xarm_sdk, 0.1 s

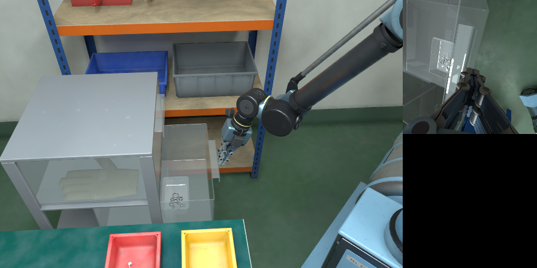R 389 -629 642, 23 -24 -94, -67 67 -33, 0. Camera 1043 -136 1513, -54 -49 -68, -67 75 -1
arm.set_servo_cartesian([388.9, -629.0, 642.5, -160.6, -0.1, -135.0])
arm.set_gripper_position(0)

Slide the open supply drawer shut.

arm.set_servo_cartesian([421.4, -661.4, 642.3, -160.1, -0.1, -134.9])
